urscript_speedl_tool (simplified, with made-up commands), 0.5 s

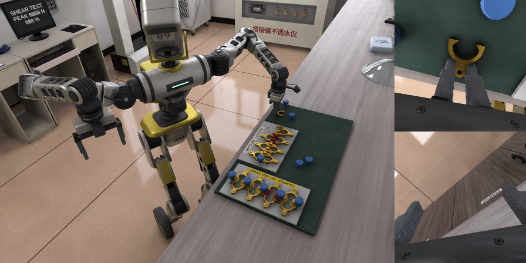R -341 584 669, 0 100 0, 87 0 49, 110. L 325 855 1175, 0 100 0, -46 0 -89, 15. Base. Camera 881, -5 63 78, 100 8 0

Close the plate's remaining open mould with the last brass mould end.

right: speedl(in_tool([0.000, 0.000, 0.000, 0.00, 0.00, 0.00]), a=5)
right: rq_move(0)
left: speedl(in_tool([0.000, 0.012, -0.046, 0.00, 0.00, 0.00]), a=5)
left: rq_move(254)
set_base([0.000, 0.000, 0.000])
